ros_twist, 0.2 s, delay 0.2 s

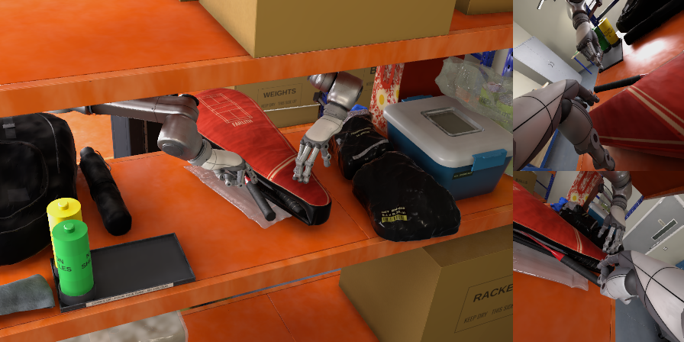R 678 -334 131, 9 13 -99, 42 89 16, 0, tips 27 86 102, 31 119 131, 5 43 74, -11 40 63. L 748 -103 130, 11 -10 -99, -6 99 -11, 104, tips 8 13 132, 25 -110 136, 7 -112 135, -11 -113 132. Base. Camera 1604 -1269 1064, -56 62 -55, 72 69 5

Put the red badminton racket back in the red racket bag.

right_twist: {linear: {x: 0.025, y: -0.028, z: -0.095}, angular: {x: 0.01, y: -0.07, z: -0.02}}
right_gripper: {position: 0.000}
right_thumb: {thumb_x: 0.000, thumb_y: 0.000, thumb_z: 0.000}
right_index: {index_x: 0.000, index_y: 0.000, index_z: 0.000}
right_middle: {middle_x: 0.000, middle_y: 0.000, middle_z: 0.000}
right_ring: {ring_x: 0.000, ring_y: 0.000, ring_z: 0.000}
left_twist: {linear: {x: 0.006, y: 0.041, z: -0.005}, angular: {x: 0.00, y: 0.13, z: 0.70}}
left_gripper: {position: 0.097}
left_thumb: {thumb_x: -0.004, thumb_y: -0.033, thumb_z: 0.005}
left_index: {index_x: -0.001, index_y: 0.017, index_z: 0.005}
left_middle: {middle_x: 0.000, middle_y: 0.011, middle_z: 0.004}
left_ring: {ring_x: 0.000, ring_y: 0.000, ring_z: 0.000}
cmd_vel: {linear: {x: 0.000, y: 0.000}, angular: {z: 0.00}}
